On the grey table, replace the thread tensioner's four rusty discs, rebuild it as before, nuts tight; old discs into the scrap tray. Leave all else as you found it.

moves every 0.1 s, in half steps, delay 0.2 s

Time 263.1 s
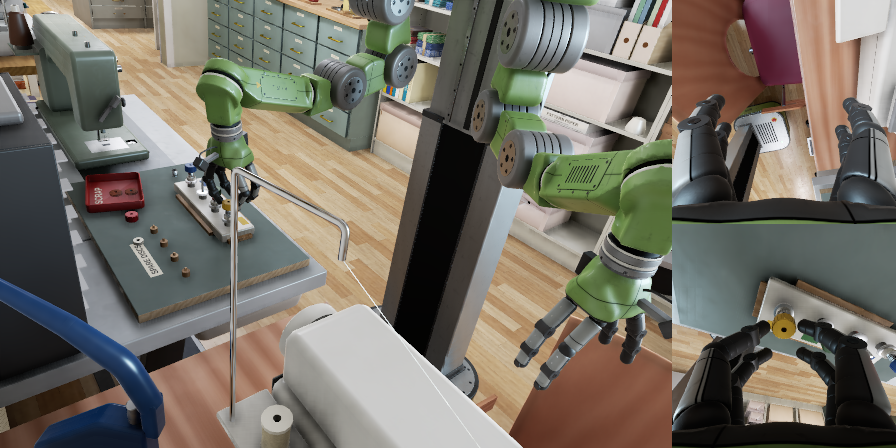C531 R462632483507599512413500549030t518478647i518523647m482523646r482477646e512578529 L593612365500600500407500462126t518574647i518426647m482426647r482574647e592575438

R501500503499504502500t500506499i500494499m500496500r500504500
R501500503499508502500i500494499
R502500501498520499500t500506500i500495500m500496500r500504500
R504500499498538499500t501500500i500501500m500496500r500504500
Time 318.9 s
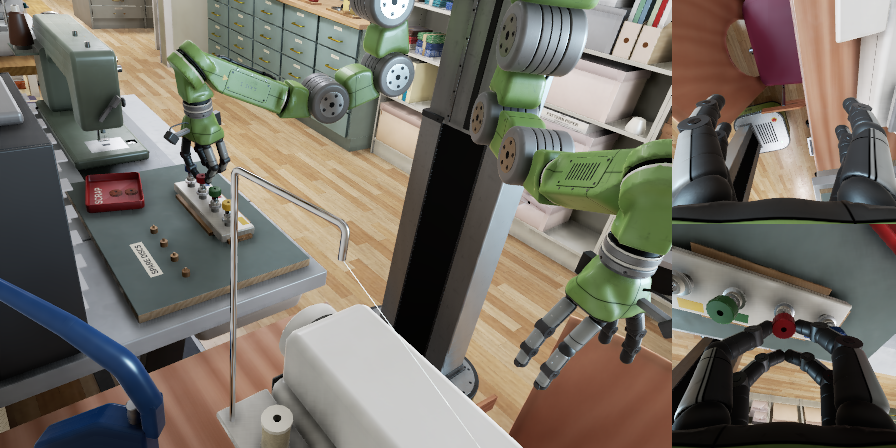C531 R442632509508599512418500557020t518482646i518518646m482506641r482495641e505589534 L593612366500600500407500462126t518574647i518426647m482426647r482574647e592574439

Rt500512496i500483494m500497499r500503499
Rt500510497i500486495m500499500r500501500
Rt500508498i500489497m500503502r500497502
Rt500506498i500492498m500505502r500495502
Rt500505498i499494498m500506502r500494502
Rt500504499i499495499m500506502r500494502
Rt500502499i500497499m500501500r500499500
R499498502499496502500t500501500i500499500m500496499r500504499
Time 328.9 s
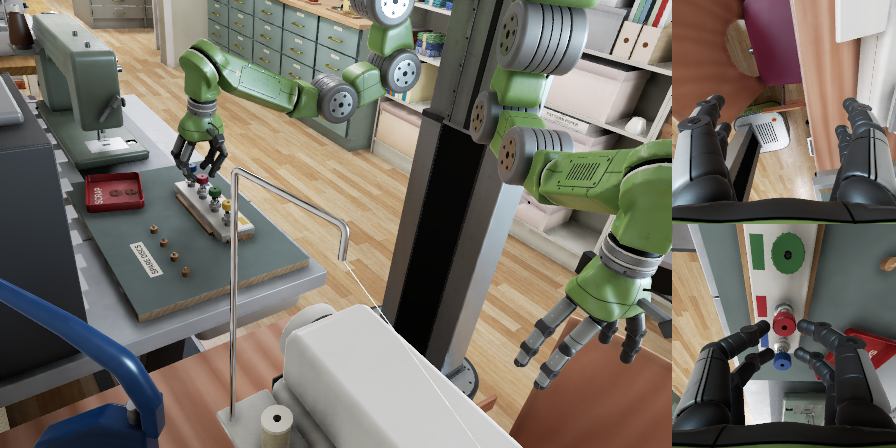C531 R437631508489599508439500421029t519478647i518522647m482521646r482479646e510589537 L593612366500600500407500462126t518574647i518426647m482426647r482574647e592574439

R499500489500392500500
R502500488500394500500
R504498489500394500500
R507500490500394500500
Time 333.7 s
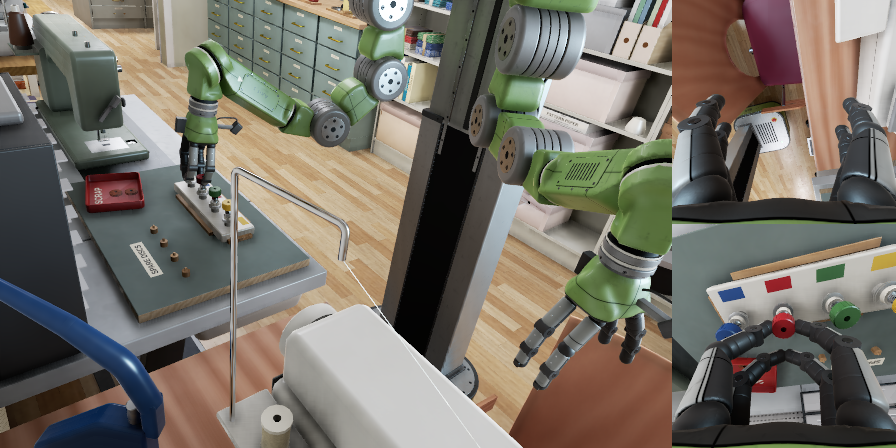C531 R436632504486599494536500407019t519483646i518518646m482506642r482496642e507604536 L593612366500600500407500462126t518574647i518426647m482426647r482574647e592574439

R506498514500608500500
R508498513501608498500
R511498512501606498500
R514498509500606500500
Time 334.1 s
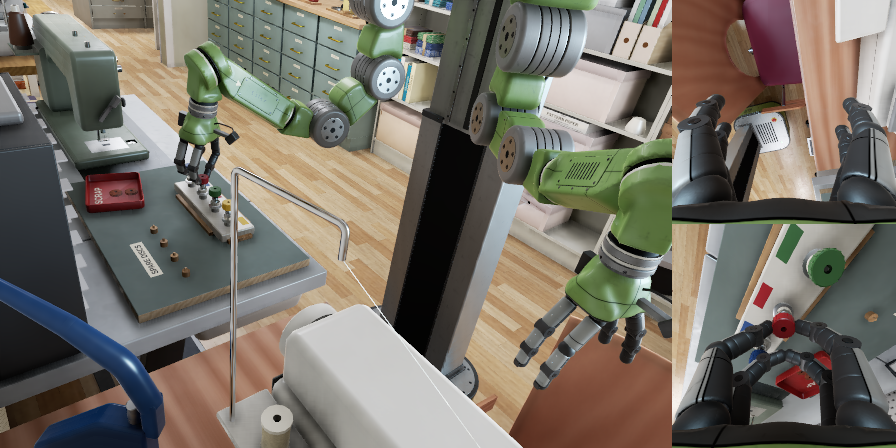C531 R436632507487599506457499410019t518483646i518518646m482506642r482496642e506604535 L593612366500600500407500462126t518574647i518426647m482426647r482574647e592573439

R515498507500606500500
R515498505500606500500
R516498501500608500500
R515498499500606500500
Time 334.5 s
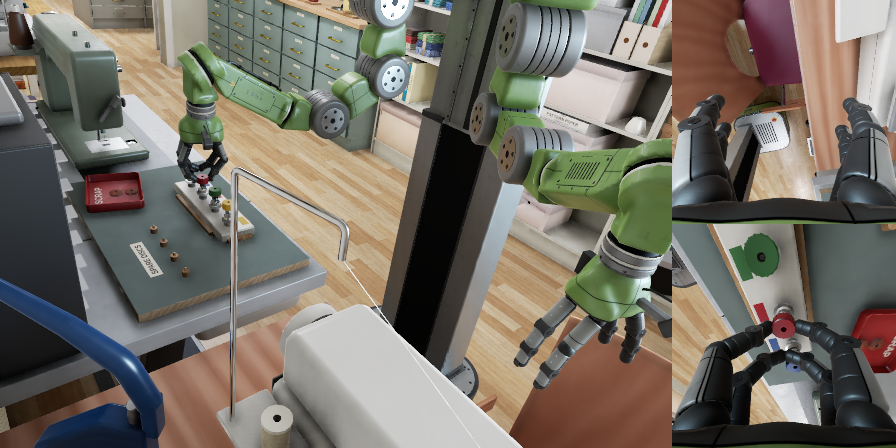C531 R439632510496599513405500469019t518483646i518518646m482506642r482496642e506597534 L593612366500600500407500462126t518574647i518426647m482426647r482574647e592573439

R513498498497590501500
R509498497497570501500
R505498497500540500500
hold
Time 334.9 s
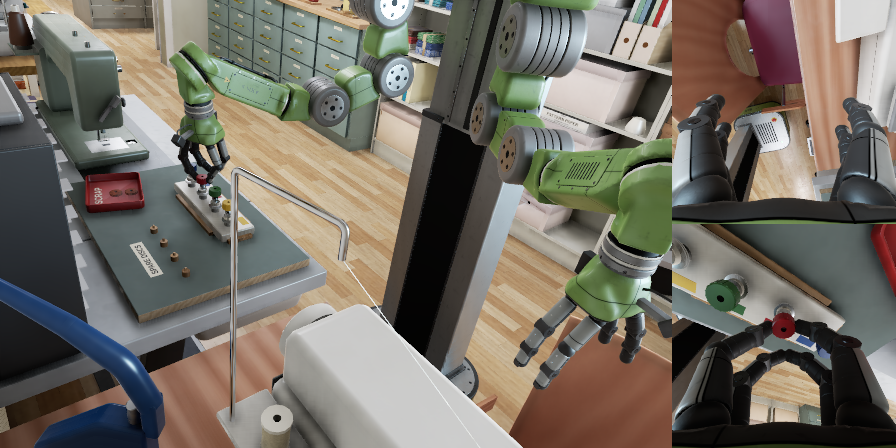C531 R442632509506599512413500549019t518483646i518518646m482506642r482496642e505590535 L593612366500600500407500462126t518574647i518426647m482426647r482574647e592573439

hold
R499498502500496500500t501516493i499476489m500487493r500512493
R499498502500492500500t500506498i500491497m500496498r500504498
R499496502498480499500t500499500i500501500m500501500r500499500
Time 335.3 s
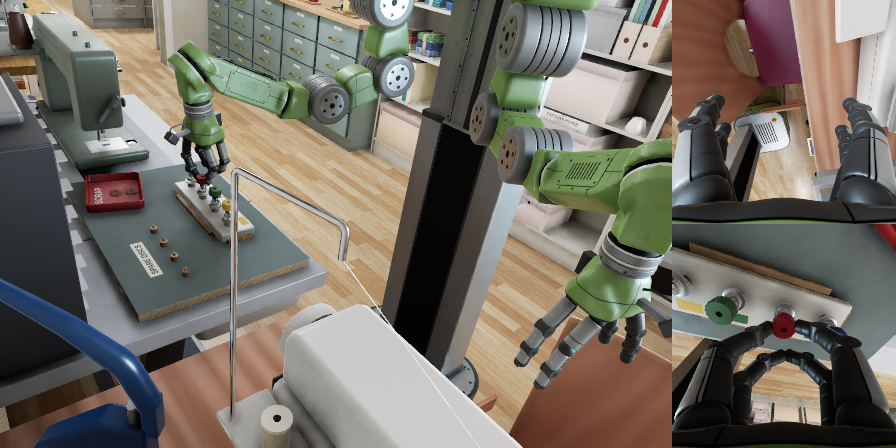C531 R443632509508599512418500558019t518483646i518518646m482506642r482496642e505589534 L593612366500600500407500462126t518574647i518426647m482426647r482574647e592573439

R497496503498464499500t500499500i500501500m500501500r500499500
R494496504499442502500t500498500i500501500m500501500r500499500
R492496506499424502500t500498500i500501500m500502500r500498500
R488494505500408500500t500497500i500503500m500503500r500497500
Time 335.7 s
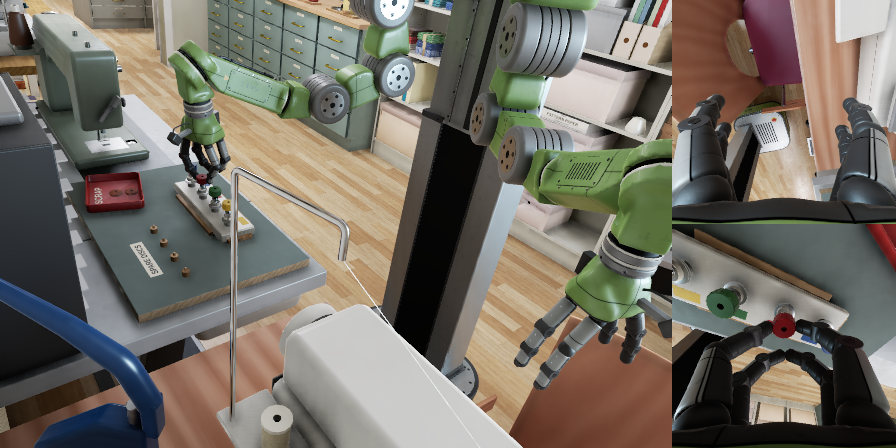C531 R442632509507599512410501544023t518481646i518520647m482508642r482494642e505589534 L593612366500600500407500462126t518574647i518426647m482426647r482574647e592573439

R487494502500396500500
R488498498500392500500t500499500m500507502r500491502
R489500496500392500500m500509503r500489503
R488500492500390500500m500509503r500489503
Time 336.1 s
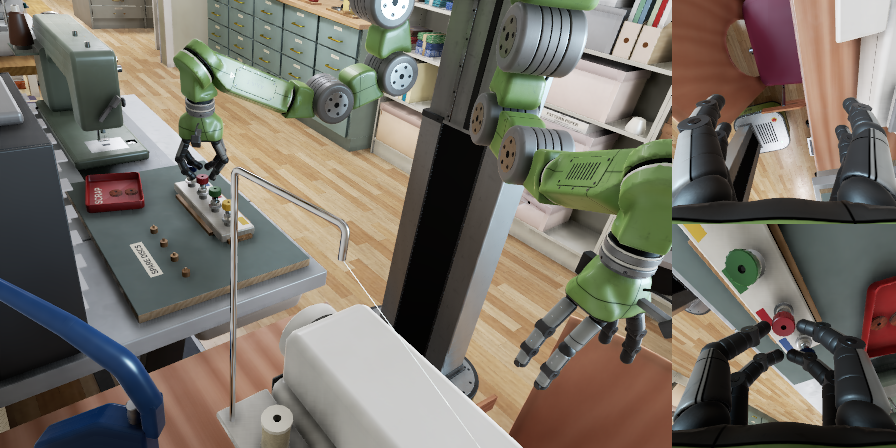C531 R439631510497599513403500478029t518478646i518522647m482511643r482491642e507589535 L593612366500600500407500462126t518574647i518426647m482426647r482574647e592573439

R492504491500394500500m500506502r500493502
R494504492499410502500m500504501
R498504493499430502500r500497501
R499502497500462500500r500498501
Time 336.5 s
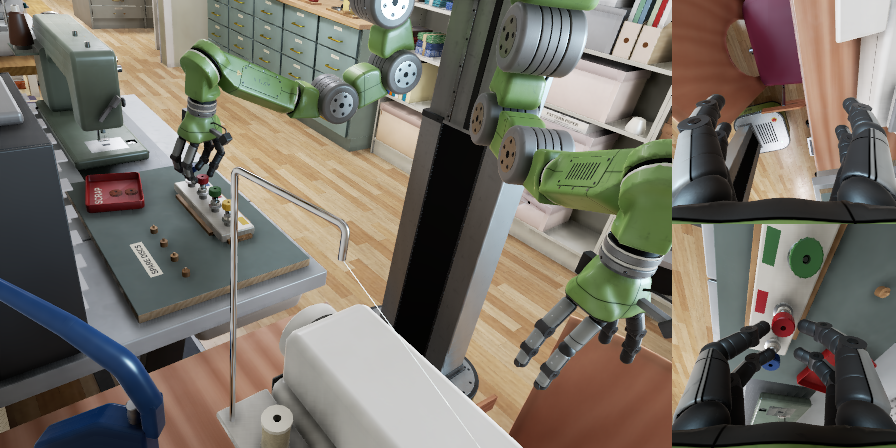C531 R436631508488599507450500413030t518477646i518523647m482520646r482480645e510589537 L593612366500600500407500462126t518574647i518426647m482426647r482574647e592573439

R499500502500488500500
hold
hold
R501500503500504500500t501502500i500496499m500498500r500502500
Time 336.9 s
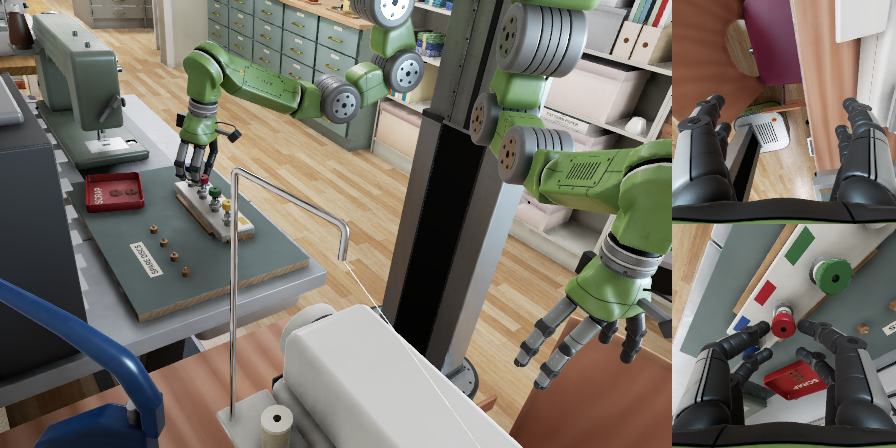C531 R436632506486599503481500402030t518477646i518523647m482522646r482477646e511590538 L593612366500600500407500462126t518574647i518426647m482426647r482574647e592573439

R501500503500510500500t501505500i500494499m500496500r500505500
R503500505500522500500
R503498505500536500500t500502500i500495500m500496500r500505500
R504498508500558500500i500499500m500500501r500501500
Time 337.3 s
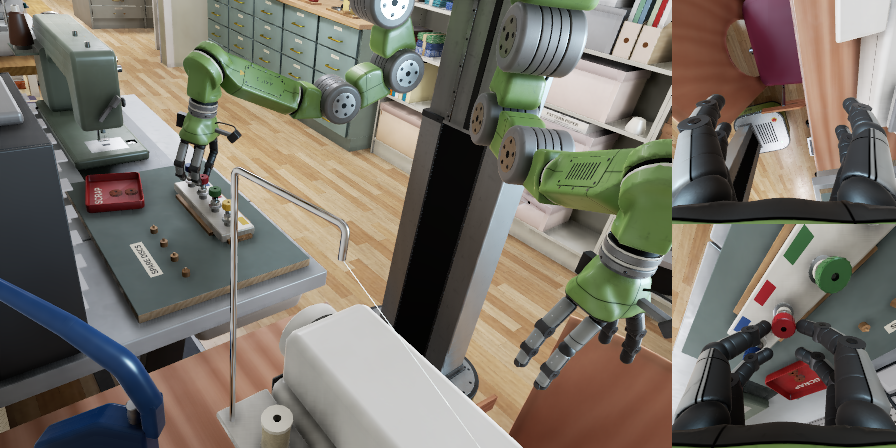C531 R436632507486599503478500402025t519480647i518521646m482520646r482479647e511590537 L593612366500600500407500462126t518574647i518426647m482426647r482574647e592573439

R505500510500572500500t500518492i500475489m500477490r500523489
R505500510500564500500t500533481i500457472m500458473r500542472
R506498508500550500500t500539474i500449460m500454463r500545463
R506498506500552500500t500536477i500452465m500466473r500534474
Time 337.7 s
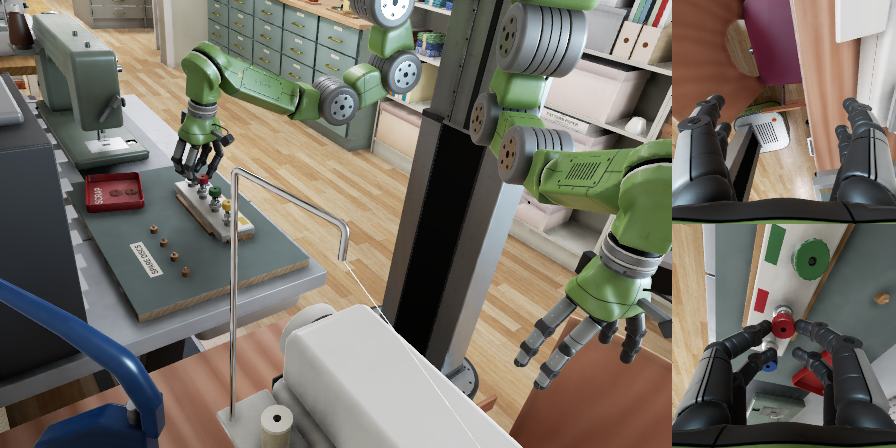C531 R437632508488599508441500419021t518481646i518518646m482513645r482487645e510591536 L593612366500600500407500462126t518574647i518426647m482426647r482574647e592573439

R506498506498556499500t500535479i500452466m500467475r500533476
R503496503498536499500t501535480i500453467m500467476r500532477
R501496503500514500500t501534480i500453468m500468477r500531478
hold
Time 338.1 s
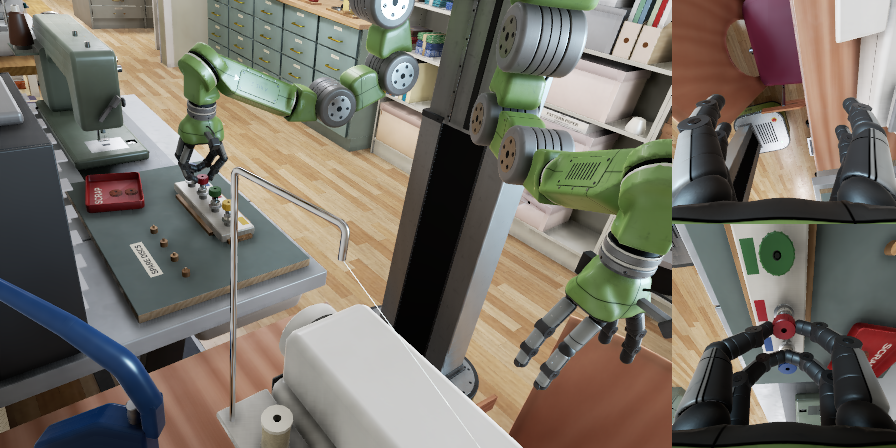C531 R438632509493599512414500449019t517483645i518518646m482505641r482496640e509591536 L593612366500600500407500462126t518574647i518426647m482426647r482574647e592573439

Rt501533481i500454470m500469478r500530479
Rt501526487i500464480m500476485r500524485
Rt500509497i500486495m500491496r500509496
Rt500499500i500500501m500500501r500501500
Rt500499500i500501500m500501500r500499500
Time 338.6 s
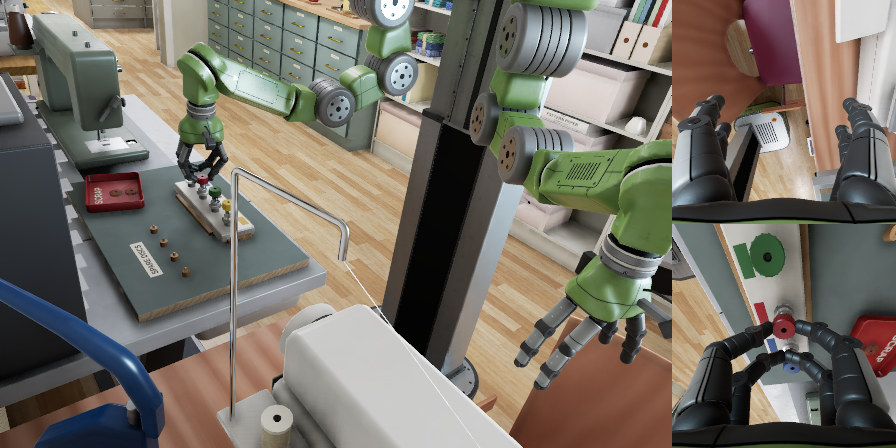C531 R438632509494599512411500454019t518483646i518518646m482506641r482496641e508591535 L593612366500600500407500462126t518574647i518426647m482426647r482574647e592573439

Rt500499499i500502499m500501499r500499499
Rt500499499i500502499m500501499r500498499
Rt500499499m500501499
Rt500499500i500501500m500501500
hold
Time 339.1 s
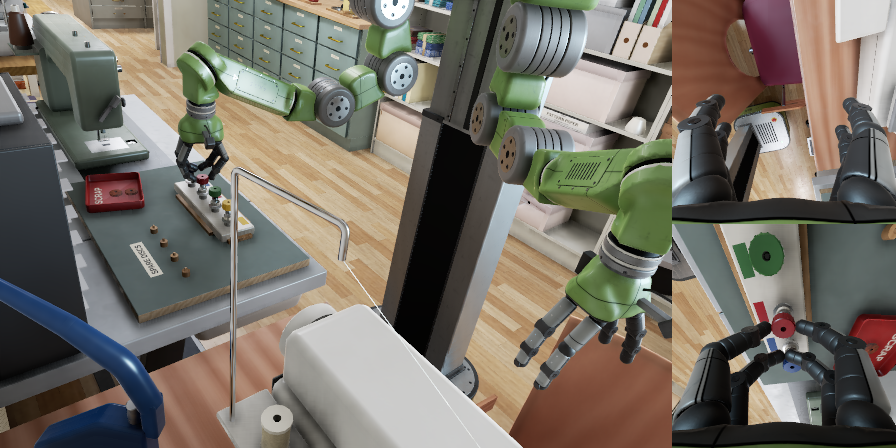C531 R438632509494599512411500454026t518479645i518521646m482508642r482493641e508591535 L593612366500600500407500462126t518574647i518426647m482426647r482574647e592573439

Rm500508503r500492503
Rt501500501i500501501m500510504r500489505
Rt501499501m500510504r500488505
Rm500507502r500492503
Rm500505501r500495501
R501492503
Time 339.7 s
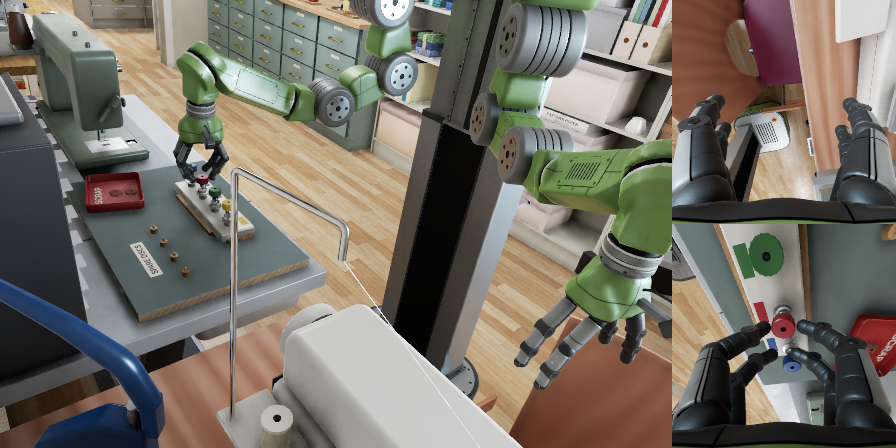C531 R438632509494599512411500454028t518478646i518522646m482517645r482483645e508591535 L593612366500600500407500462126t518574647i518426647m482426647r482574647e592573439

R499480502
R497466501
R496452499r500499500
R489438496
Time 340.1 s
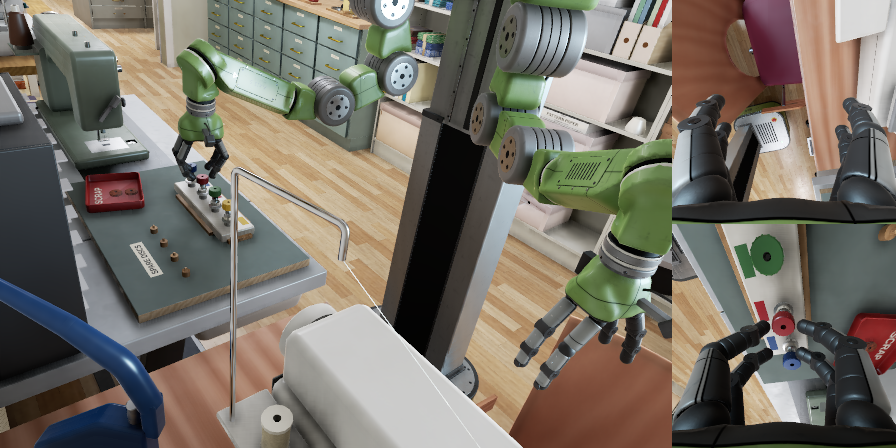C531 R438630509494599512411500454029t519478647i518522647m482522646r482478646e508590535 L593612366500600500407500462126t518574647i518426647m482426647r482574647e592573439

R479428493
R470430488
R464438486
R464450486
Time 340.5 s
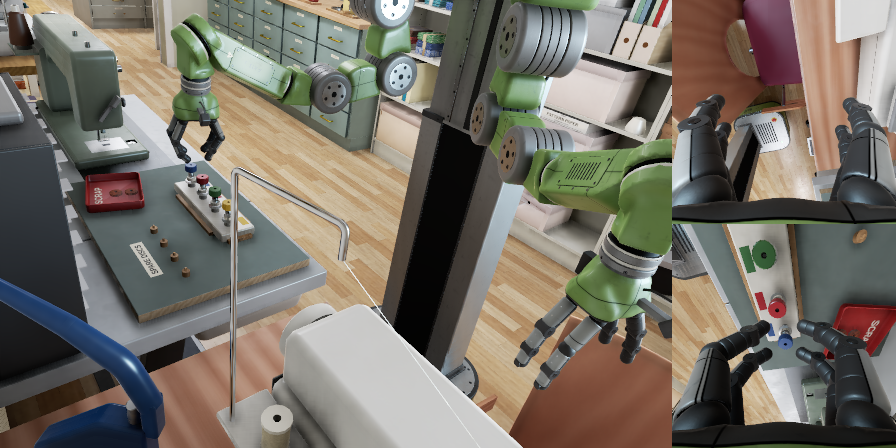C531 R435617508494599512411500454029t519478647i518522647m482522646r482477646e504581533 L593612366500600500407500462126t518574647i518426647m482426647r482574647e592573439

R468460488
R474470489e476466488 Le500502500
R483480494
R492490499
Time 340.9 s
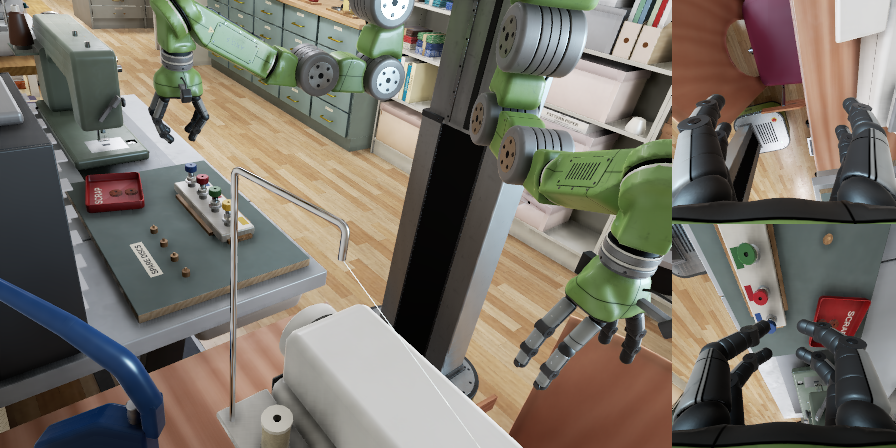C531 R428606505494599513411500454029t519478647i518522647m482522646r482477646e496571529 L593612365500600500407500462126t518574647i518426647m482426647r482574647e592573439

hold
hold
Rt500497500i500503500m500503500r500497500
Rt500491500i500509500m500509500r500492500
Rt500486500i500514500m500514500r500487500
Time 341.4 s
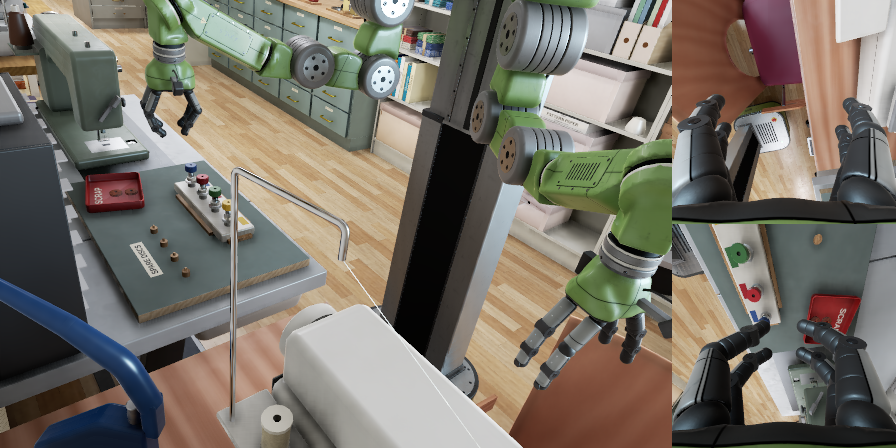C531 R425604504494599512411500454029t519478647i518522647m482522646r482477646e494568528 L593612366500600500407500462126t518574647i518426647m482426647r482574647e592574439

Rt500484500i500517500m500517500r500483500
Rt500483500i500518500m500518500r500482500
Rt500483500i500518500m500518500r500482500
hold
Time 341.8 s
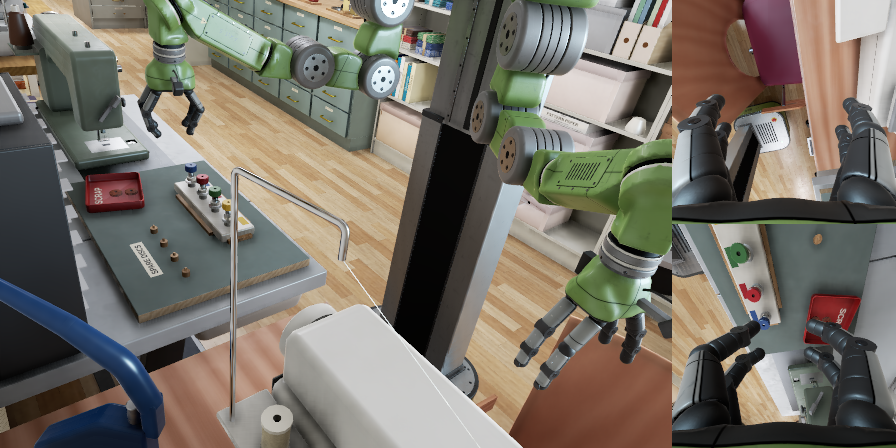C531 R425604504494599512411500454056t518464647i518535647m482535646r482465647e494568528 L593612366500600500407500462126t518574647i518426647m482426647r482574647e592574439

hold
hold
hold
hold
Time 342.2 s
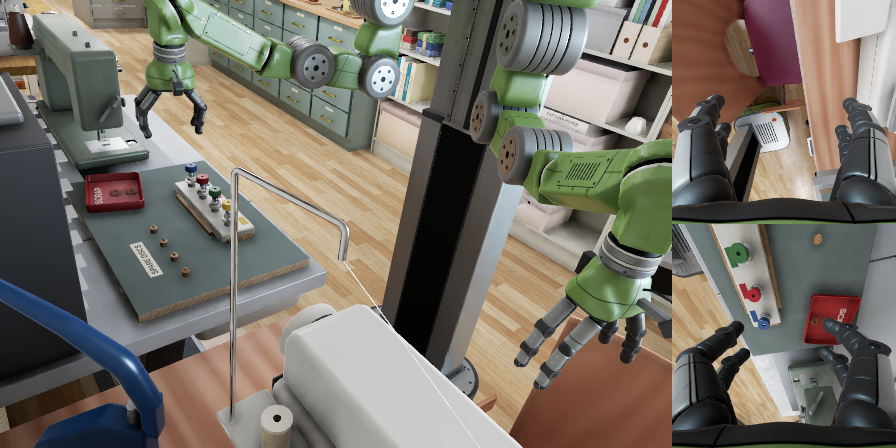C531 R425604504494599512411500454089t519447647i518552647m482552647r482448647e494568528 L593612366500600500407500462126t518574647i518426647m482426647r482574647e592574439

hold
hold
hold
hold
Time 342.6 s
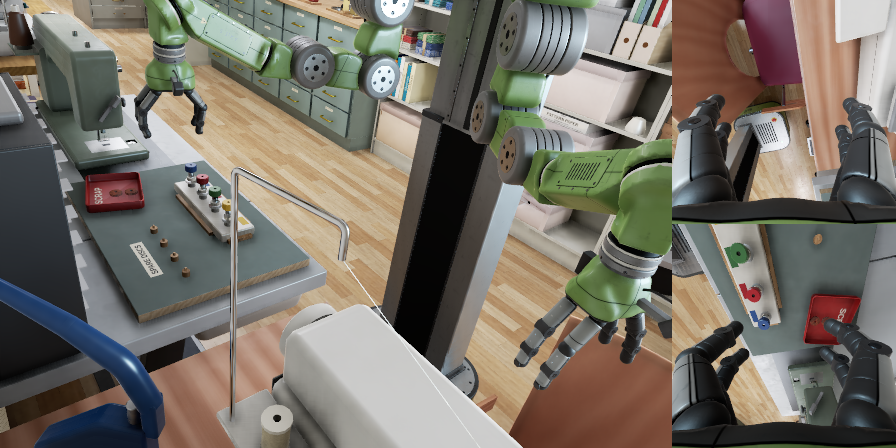C531 R425604504494599512411500454090t519447647i518553647m482553646r482447647e494568528 L593612366500600500407500462126t518574647i518426647m482426647r482574647e592574439

hold
hold
hold
hold
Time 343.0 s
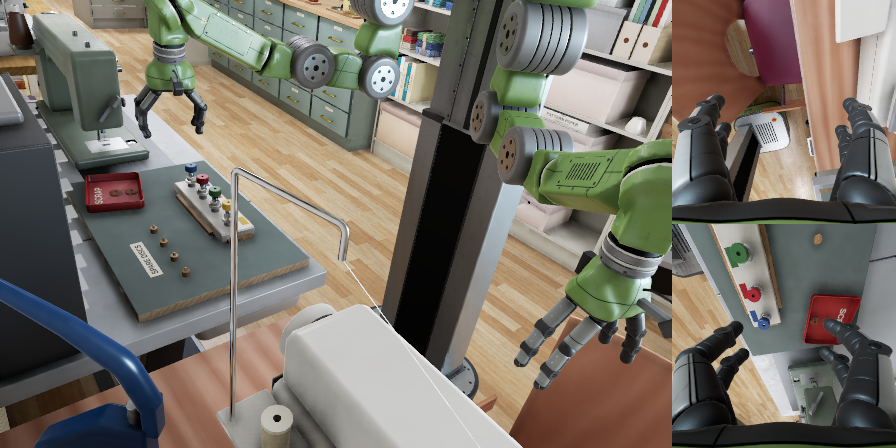C531 R425604504494599512411500454090t519447647i518553647m482553646r482447647e494568528 L593612366500600500407500462126t518574647i518426647m482426647r482574647e592574439

done
